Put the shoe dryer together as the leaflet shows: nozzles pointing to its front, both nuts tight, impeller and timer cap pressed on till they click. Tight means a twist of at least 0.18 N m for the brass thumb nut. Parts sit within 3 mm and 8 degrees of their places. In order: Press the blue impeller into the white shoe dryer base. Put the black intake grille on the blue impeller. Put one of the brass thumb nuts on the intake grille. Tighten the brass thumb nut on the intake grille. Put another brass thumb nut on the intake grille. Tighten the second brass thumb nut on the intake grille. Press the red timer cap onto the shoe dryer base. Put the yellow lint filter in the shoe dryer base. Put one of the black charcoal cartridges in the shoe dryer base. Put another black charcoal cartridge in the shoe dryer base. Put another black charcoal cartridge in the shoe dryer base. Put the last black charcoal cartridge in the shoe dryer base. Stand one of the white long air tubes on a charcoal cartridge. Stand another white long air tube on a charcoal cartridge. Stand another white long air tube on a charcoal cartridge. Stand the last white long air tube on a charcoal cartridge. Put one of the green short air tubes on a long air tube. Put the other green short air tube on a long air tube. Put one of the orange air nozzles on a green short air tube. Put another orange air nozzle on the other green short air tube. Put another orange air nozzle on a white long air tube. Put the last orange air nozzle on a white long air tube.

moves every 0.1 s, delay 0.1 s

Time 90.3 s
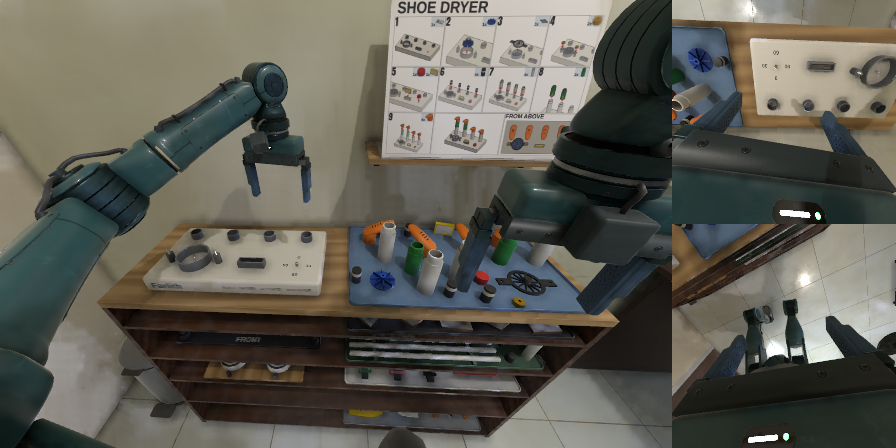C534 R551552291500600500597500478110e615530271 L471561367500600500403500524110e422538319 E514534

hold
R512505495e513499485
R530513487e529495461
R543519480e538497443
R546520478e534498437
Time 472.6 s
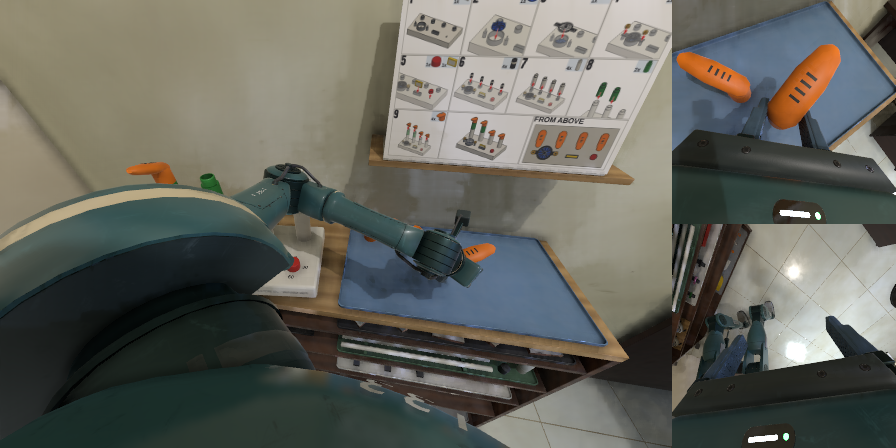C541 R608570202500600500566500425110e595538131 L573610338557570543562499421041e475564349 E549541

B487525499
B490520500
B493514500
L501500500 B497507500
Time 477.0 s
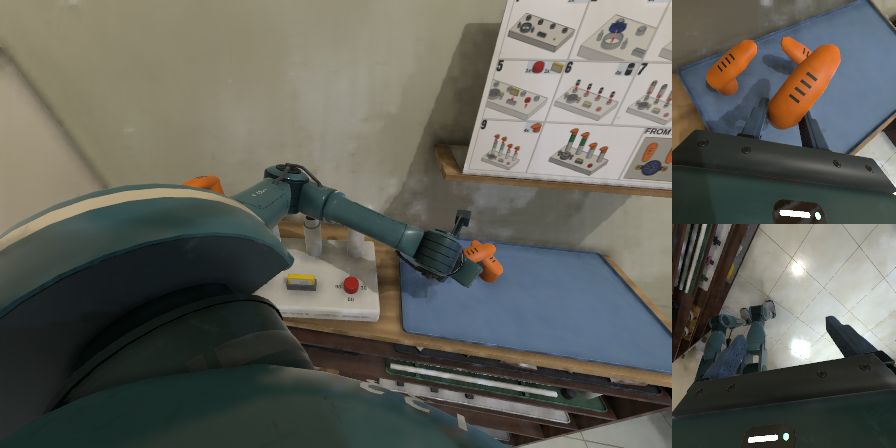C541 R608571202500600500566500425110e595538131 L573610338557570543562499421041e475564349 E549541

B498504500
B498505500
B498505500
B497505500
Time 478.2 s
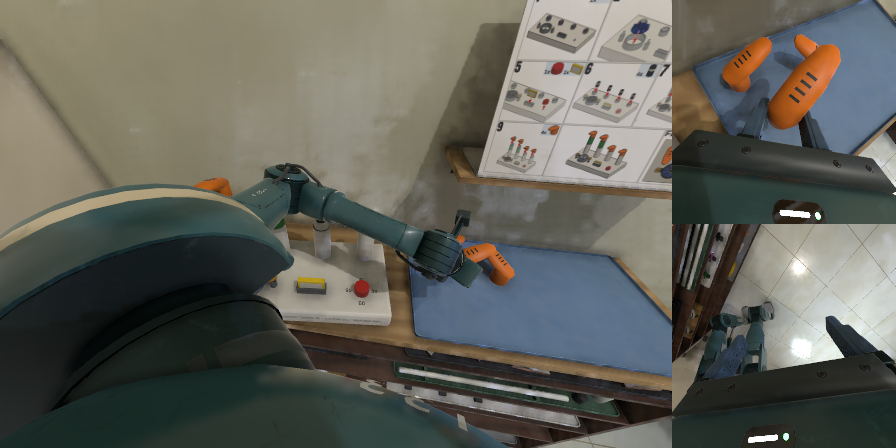C541 R608570202500600500566500425110e595538131 L573610338557570543562499421041e476564349 E549541

B498503500
B498503500
B499503500
B499502500
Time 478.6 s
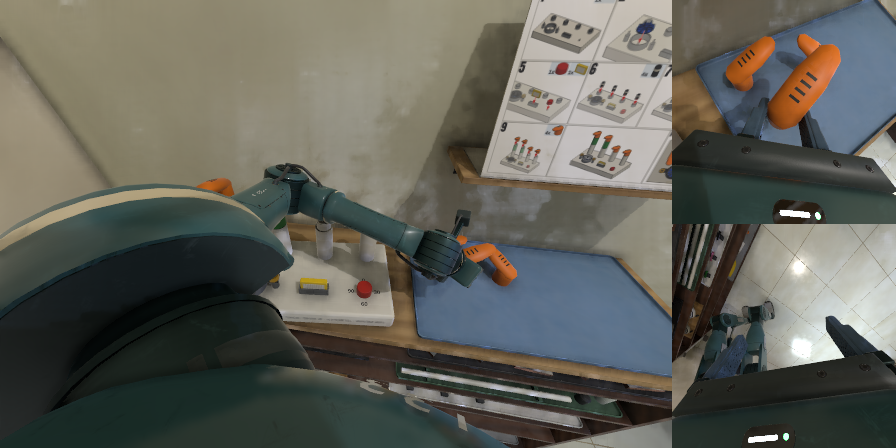C541 R608571202500600500566500425110e595538131 L573610338557570543562499421041e475564349 E549541

hold
B500501500
hold
hold
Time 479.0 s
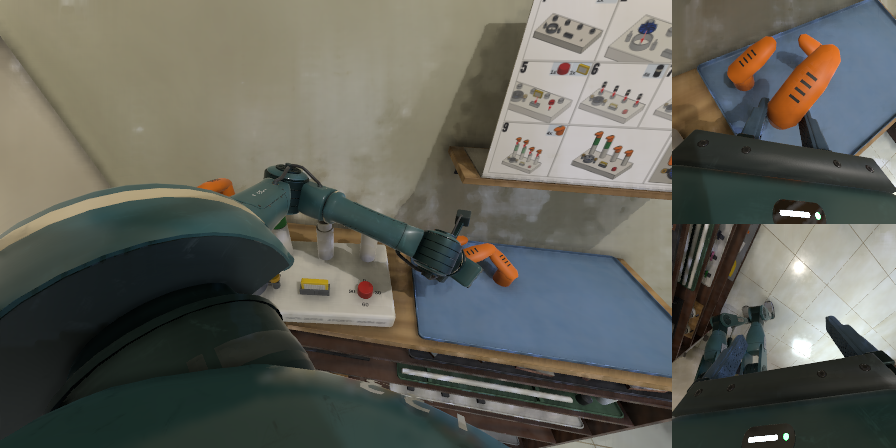C541 R608571202500600500566500425110e595538131 L573610338557570543562499421041e475564349 E549541

hold
hold
hold
L499499499
L495493494499503501500
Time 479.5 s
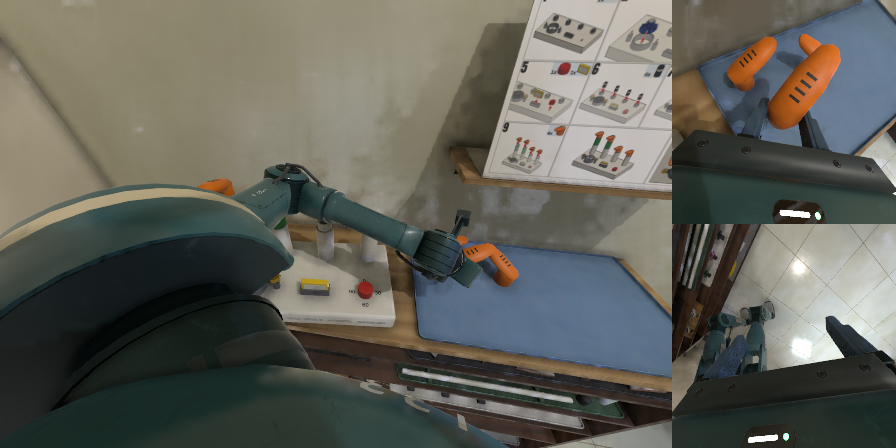C541 R608571202500600500566500425110e595538131 L573610338557570543562499421041e475564349 E549541

L490484488498507502500
L484472484497511504500
L478463482496515505500
L475457485496517507500
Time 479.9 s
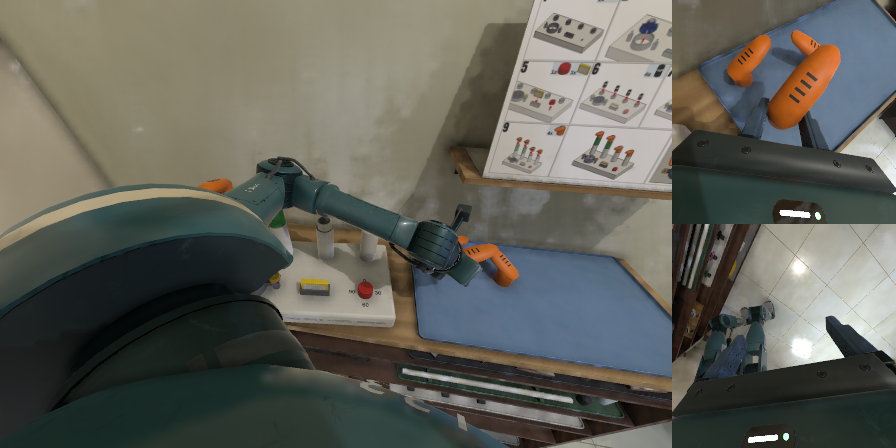C541 R608571202500600500566500425110e595538131 L569603333558573536554499416041e471560350 E549541

L474454489496518508500
L472453492497519508500
L469454494497519508500e465469500
L464459498498519506500
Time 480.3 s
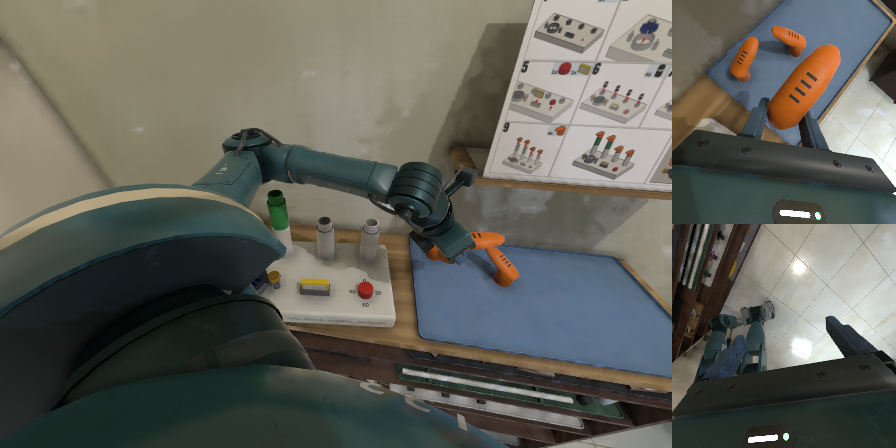C541 R608571202500600500566500425110e595538131 L558585328557580518531499405041e459548352 E549541

L460465502499519503500
L456473506500518500500
L453481509500517498500
L450487513500518497500
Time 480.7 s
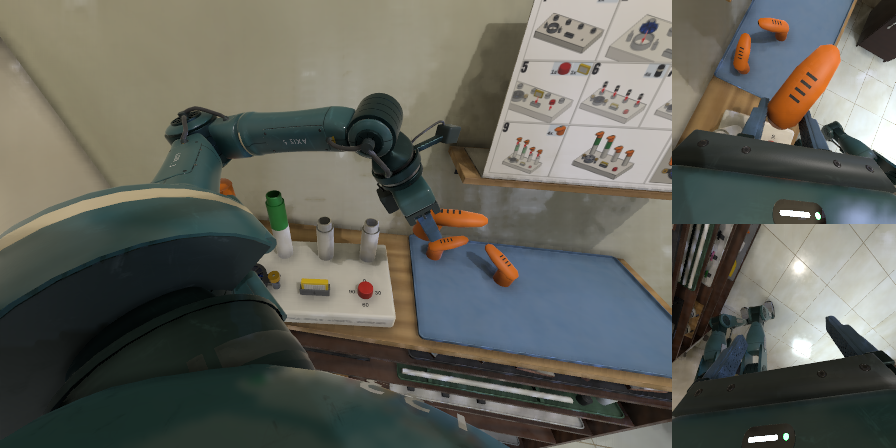C541 R608571202500600500566500425110e595538131 L542570328556583502505500400041e440540348 E549541

L449491514499518496500
L449492516499520496500
L448493518499523496500
L449493519498525496500
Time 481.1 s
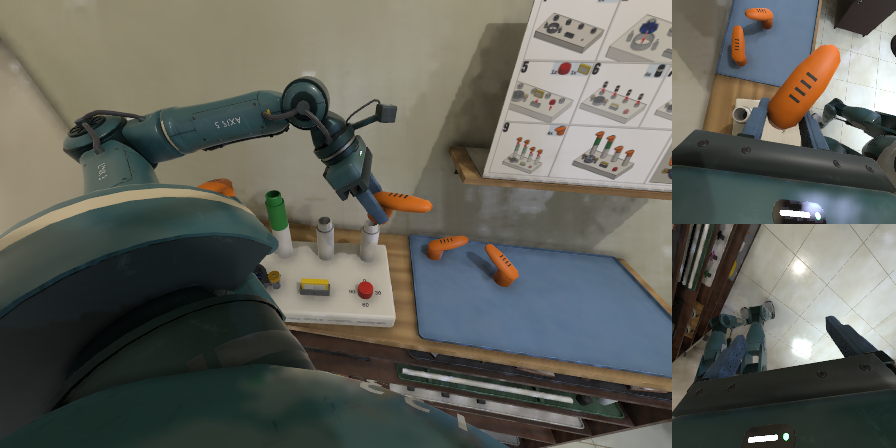C541 R608571202500600500566500425110e595538131 L518565335559579485474500403041e411537329 E549541

L449494520498526496500e482503481
L448495520498527496500
L448496520497527497500
L447497521497527498500
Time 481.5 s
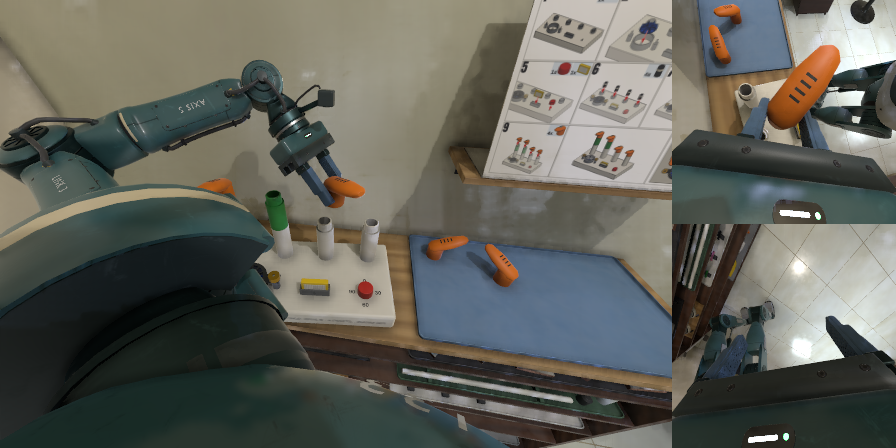C541 R608571202500600500566500425110e595538131 L497563343554575462441501419041e406538323 E549541

L447499521497527498500
L450503519497526498500
L455506517497523499500
L467510513497517500500
